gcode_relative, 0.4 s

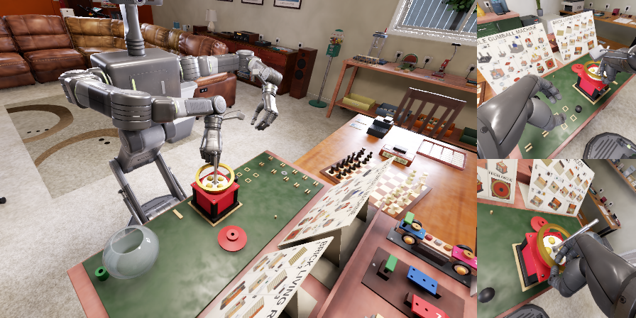R 429 33 155, 4 -3 -100, 71 -70 5, 1, tips 19 34 107, 19 55 109, 7 45 62, -10 42 56, -22 42 51. L 412 273 242, -18 -52 -84, -94 34 0, 27, tips 15 -26 125, 23 -68 125, 6 -68 125, -10 -40 66, -21 -39 59. Base. Camera 918 -409 680, -53 61 -59, 72 69 7

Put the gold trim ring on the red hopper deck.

T1 G91 G1 X0.4 Y-0.6 Z-4.8 A0.0 B0.0 C0.0 S0.3
T2 G91 G1 X0.0 Y0.0 Z0.0 A0.0 B0.0 C0.0 S26.8
